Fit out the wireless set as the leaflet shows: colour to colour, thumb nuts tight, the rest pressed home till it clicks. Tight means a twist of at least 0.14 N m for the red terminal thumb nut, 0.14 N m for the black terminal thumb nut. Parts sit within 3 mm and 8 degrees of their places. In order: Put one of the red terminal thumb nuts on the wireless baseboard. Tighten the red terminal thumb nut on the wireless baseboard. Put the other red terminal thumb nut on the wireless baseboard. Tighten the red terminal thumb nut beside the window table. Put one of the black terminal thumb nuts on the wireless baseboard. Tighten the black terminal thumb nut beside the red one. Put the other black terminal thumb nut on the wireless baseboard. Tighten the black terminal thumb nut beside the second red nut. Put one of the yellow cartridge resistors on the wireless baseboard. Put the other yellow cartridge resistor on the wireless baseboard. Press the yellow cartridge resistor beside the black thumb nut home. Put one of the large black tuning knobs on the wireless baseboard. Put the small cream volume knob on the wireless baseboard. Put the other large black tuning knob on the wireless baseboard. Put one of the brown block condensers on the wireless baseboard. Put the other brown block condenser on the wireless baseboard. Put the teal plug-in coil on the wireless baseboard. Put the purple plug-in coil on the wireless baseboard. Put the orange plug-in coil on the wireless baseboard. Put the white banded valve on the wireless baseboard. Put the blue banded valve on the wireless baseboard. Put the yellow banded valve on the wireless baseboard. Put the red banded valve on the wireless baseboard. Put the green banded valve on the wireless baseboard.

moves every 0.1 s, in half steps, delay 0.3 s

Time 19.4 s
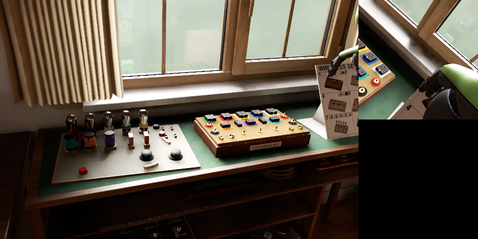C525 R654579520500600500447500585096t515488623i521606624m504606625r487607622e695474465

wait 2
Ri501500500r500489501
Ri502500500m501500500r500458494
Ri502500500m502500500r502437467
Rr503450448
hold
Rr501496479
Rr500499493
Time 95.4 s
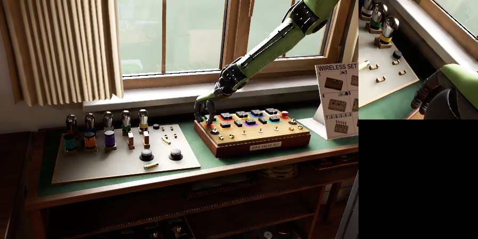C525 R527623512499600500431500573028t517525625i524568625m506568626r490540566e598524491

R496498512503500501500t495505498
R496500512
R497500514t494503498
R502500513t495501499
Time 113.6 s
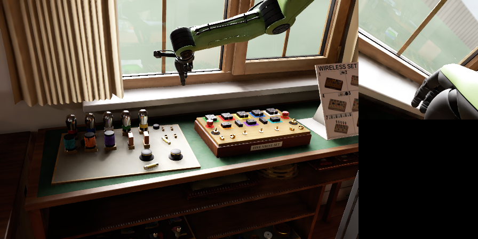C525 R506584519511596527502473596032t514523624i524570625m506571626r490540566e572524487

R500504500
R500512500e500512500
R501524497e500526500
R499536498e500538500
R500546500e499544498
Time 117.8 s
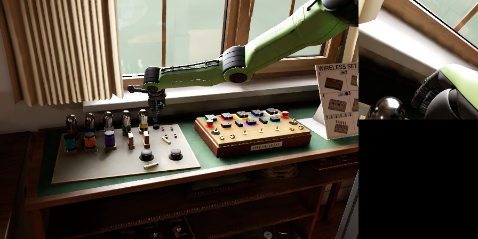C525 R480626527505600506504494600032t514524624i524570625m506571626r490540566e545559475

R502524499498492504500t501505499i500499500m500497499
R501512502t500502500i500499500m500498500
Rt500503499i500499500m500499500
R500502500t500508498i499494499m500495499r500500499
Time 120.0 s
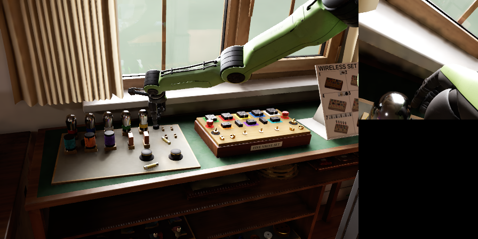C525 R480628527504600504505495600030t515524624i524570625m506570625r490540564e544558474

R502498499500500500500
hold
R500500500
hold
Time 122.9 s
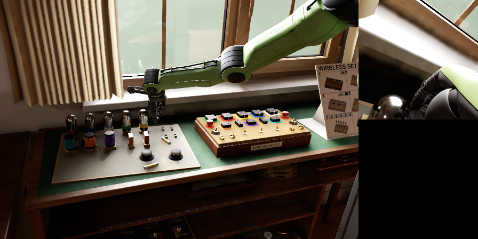C525 R480626526505600505506494600018t515530624i524562625m506564625r490541557e544558474

R498466416503472493500
R497480404499470496500
R494490396496468498500
R495498393491468501500
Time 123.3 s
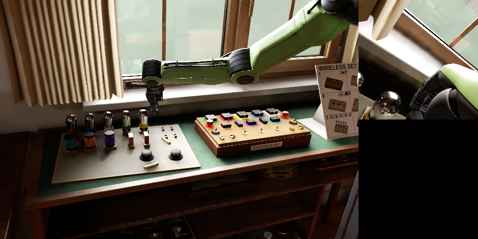C525 R480614515509599513490488599018t515530624i524562625m506564625r490543556e551561478

R497504392489468502500
R499508393489468505500
R502512396487470506500
R503514412487474506500
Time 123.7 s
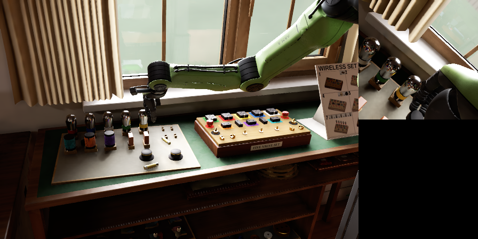C525 R479612493507599512467491594018t515530624i524562625m506564625r489543555e558566477

R503512431489480505500
R501508461
R500504486
R499502496498498501500
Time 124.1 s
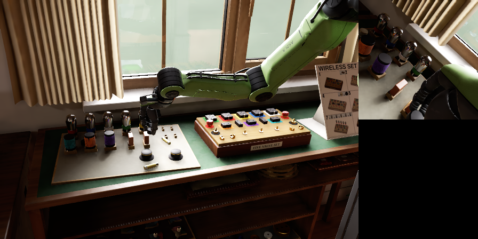C525 R480614473501600505448496585018t515530624i524562625m506564625r489543555e563572473

Rt502513497
R500500500500500500500
hold
B496500500
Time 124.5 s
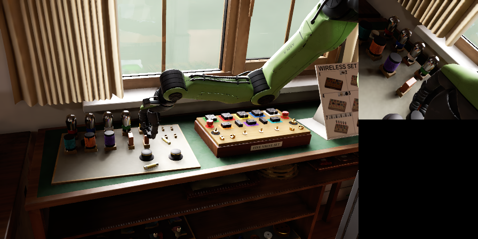C525 R480615470500600503445498584018t515530624i524562625m506564625r489543555e565574472

B490500500
Rt502509498i499495499m500496499 B482500500
B474500500
B467500500
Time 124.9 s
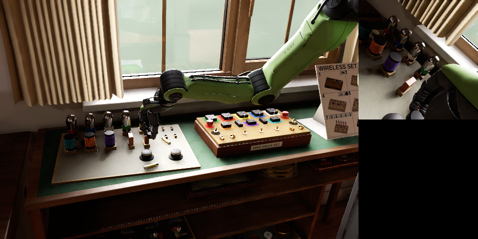C525 R480615470500600503445498584018t515529624i524562625m506563625r489543555e565574472

Ri498495498 B461500501
B455500501
B449500501
B444500501
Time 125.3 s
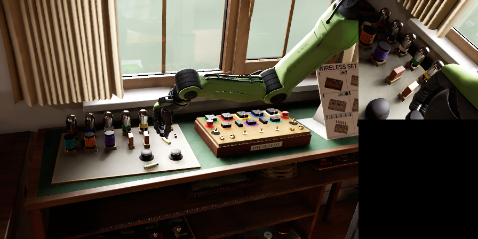C525 R492615474500600503445498584019t516529624i524563626m506564625r489543555e575574475

B439500501
Rt500509497 B435500500
B432500500
B431500501
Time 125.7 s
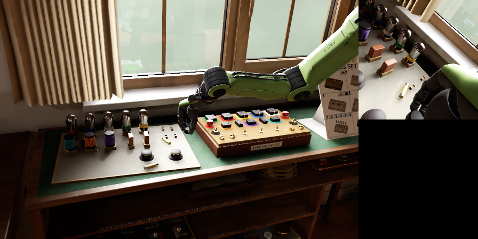C525 R514615481500600503445498584019t516529624i523563625m506563625r489543555e595574482

B429500501
B429500501
B429500501
B430500501
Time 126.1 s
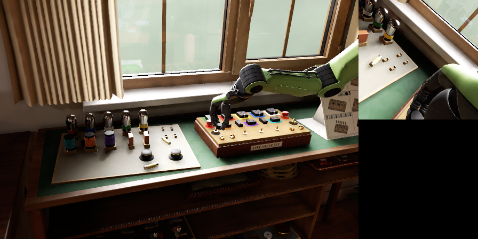C525 R542615490500600503445498583019t516529624i523563625m506563625r489543555e623574491

B431500501
B434500501
B437500501
B442500501
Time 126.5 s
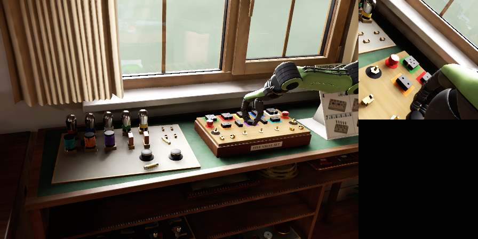C525 R571615500500600503445498583019t516529624i523563625m506563625r489543555e652574501

B447500501
B452500501
B458500500
Rt499509498i500495499 B464500500
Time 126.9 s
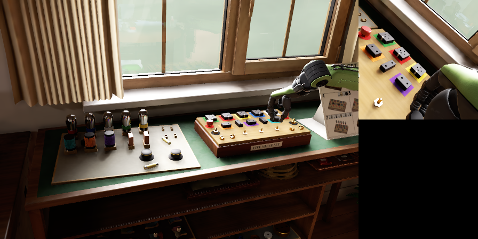C525 R597615509499600503444498583019t516529624i523563625m506563625r489543555e678574510

B471500500
B478500501
B486500500
B493500500
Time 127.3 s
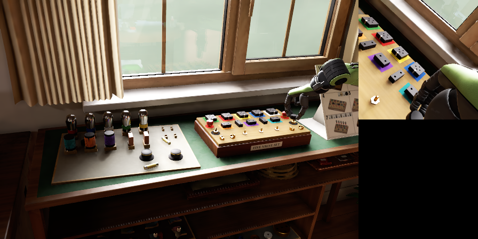C525 R613615514499600503444498583019t515529624i524563625m506564625r489543555e696574516

hold
hold
Rt502509498
hold
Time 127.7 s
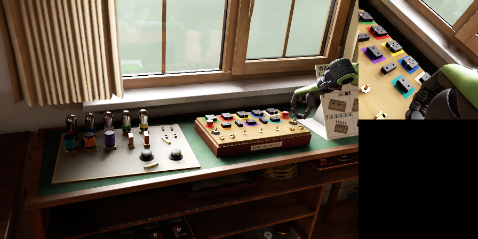C525 R618615516499600503444498583019t514529624i524562625m506564625r489543555e702574519

hold
hold
hold
R498500508
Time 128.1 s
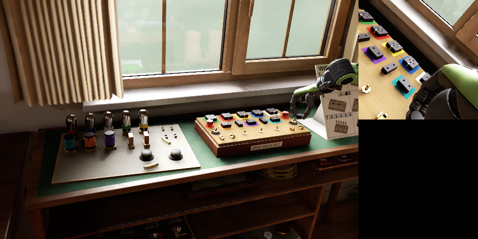C525 R618615516500600503444498583019t515529624i524562625m506564625r489543555e702574519

R496500519503502501500
R493502533504504502500
R491504539505504504500
R497512528
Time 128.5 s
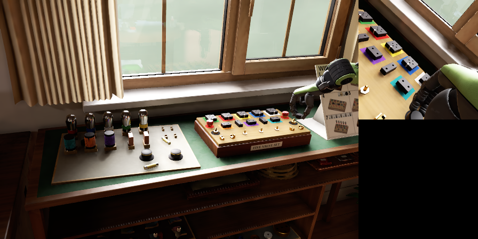C525 R617615517500600503445497583019t515529624i524562625m506564625r489543555e702574519

R499516513501500502500
R499512503
hold
hold
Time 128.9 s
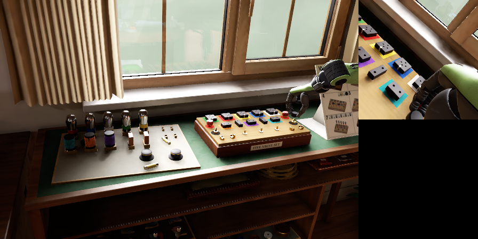C525 R616617524498600506446494584019t515529624i524563625m506564625r489543555e702572521

hold
R504502500500500500500
R506506498
R504508500499500498500
R502512499
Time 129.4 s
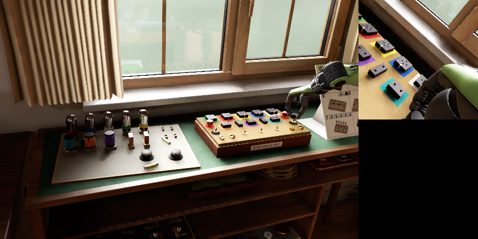C525 R616618524498600505446494584019t515529624i524563625m506564625r489543555e703572521

R500512500
R500510500
R500508500500500500500
R500506500
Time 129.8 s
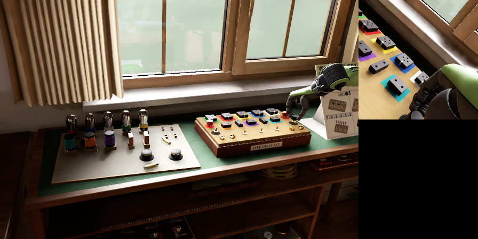C525 R617620524498600505446495584019t515529624i524563625m506564625r489543555e703573521

R500504500500500500500
Rt502511497i499494498m499494497
Rt502512497
Rt502513497i499493498m500493498
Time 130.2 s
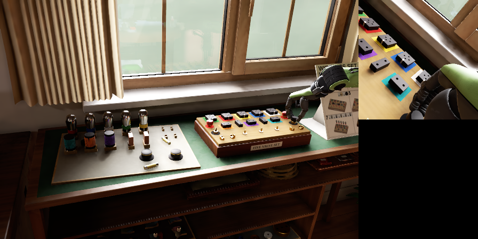C525 R617621524498600504446495584019t515529624i524563626m506564625r489543555e703573521

R500504500500502500500t503516495i498492497m500492497r500500501
R500504500494516499500t504525491i498488495m500488495
R500504500492532498500t504526490i497487495m500487494
R499502503489554498500t504526490i498486495m500486494
R499502503486572500500
R501502502487584499500
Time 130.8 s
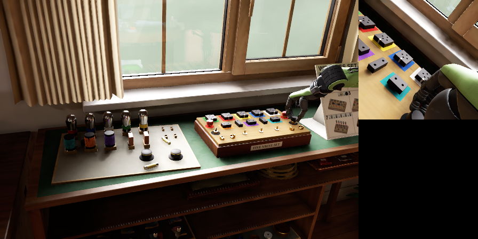C525 R617622524499600502453498588017t515530624i524562625m506563625r489543556e702573520

R500502500490588499500
R502504499494588499500
R501502497498580497500t503521493i497491497m499490496
R501502497500562496500t501507498i499497499m500497499
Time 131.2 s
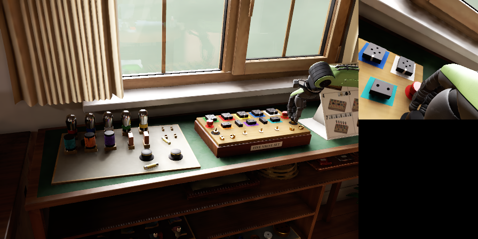C525 R617622524498600494506506600017t515529624i525561624m507563624r489543556e692573512

R501502497501544497500t500499500i500501500m500501500
R502506496502528499500t500498500i501502500m500502500
R506510498502516499500t500497500i500503500m500503500
R505508504t500497500i500503500m500503500
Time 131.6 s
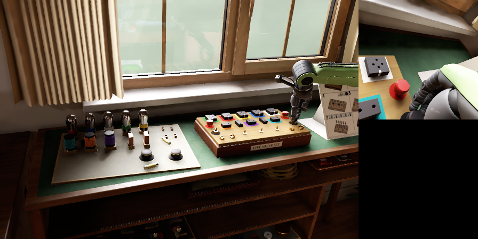C525 R617622524496600494555507583018t515528624i525561625m507563624r489543556e679567504

R501504509
R499500510
R498498511
R498500511t501501499
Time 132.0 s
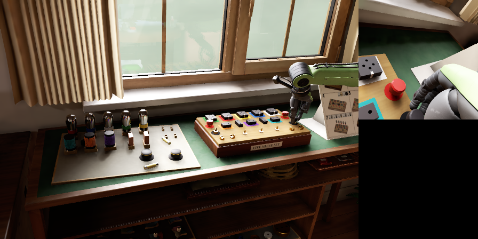C525 R617623525497600496563505577026t515524624i525565625m507566625r489543556e676566502

R498500511
R499498510500498500500t503504499
R501498509t502505499
R501500509t502506499
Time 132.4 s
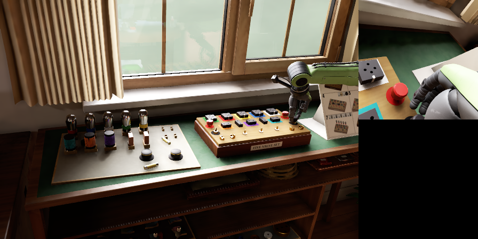C525 R617623526497600496563505577030t513521624i525566625m507567625r489543556e676565503

R501500509t501507499
R504500510500498500500t501508499
R504500510502498499500t500509499
R506500510t500510499
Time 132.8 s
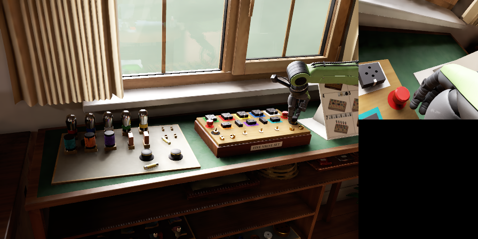C525 R617623528497600496563505578031t516520624i525566625m507567625r489543556e676564503

R508500509502498499500t499510499
R510500508502498499500t497509499
R511500507
R512500504502498499500t495505499
